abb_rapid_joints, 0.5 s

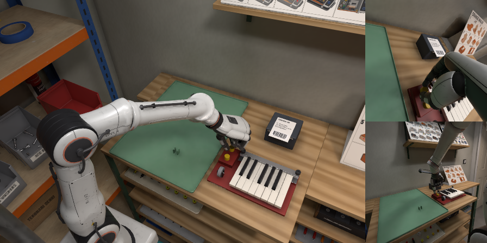R joints 20 4 116 -41 36 43, 574 -229 948, 0 2 -100, 66 -75 -2, 3, tips 17 49 176, 23 84 177, 9 64 89, -14 61 79, -31 59 72. Torso joints 443. Base. Camera -86 -450 1801, 58 38 -71, 47 -88 -9
MoveAbsJ [19.9,3.7,116.5,-41.3,36.3,43.5], vmax, fine, tool0;
g_MoveTo 3.3;
Set_thumb [17.0,49.3,175.8];
Set_index [22.6,84.2,177.1];
Set_middle [9.2,63.8,88.6];
Set_ring [-14.5,61.1,79.3];
Set_little [-31.2,59.5,71.9];
Set_torso [443.1];
Set_base [0.0,0.0,0.0];

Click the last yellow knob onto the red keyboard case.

MoveAbsJ [19.9,3.6,116.3,-41.2,36.5,43.2], vmax, fine, tool0;
g_MoveTo 0.0;
Set_thumb [20.9,67.3,169.8];
Set_index [25.6,66.3,170.8];
Set_middle [9.0,63.2,89.0];
Set_ring [-14.7,61.5,78.7];
Set_little [-30.4,59.2,72.4];
Set_base [0.1,-0.1,0.0];
